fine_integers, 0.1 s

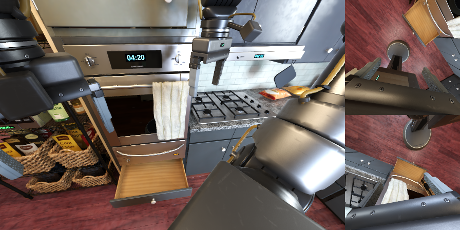R 280 -361 1378, 0 0 -100, 0 100 0, 110. L 315 -27 1368, 0 0 -100, 0 -100 0, 110. Camera 112 -61 1511, 58 -56 -59, -70 -72 0
27986,-36062,137815,-4,31406,16,11000,31464,-2708,136807,-31412,-11,-3,11000

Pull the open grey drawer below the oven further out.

28011,-36101,135563,-6,31416,20,11000,31488,-2743,134640,-31416,-9,2,11000
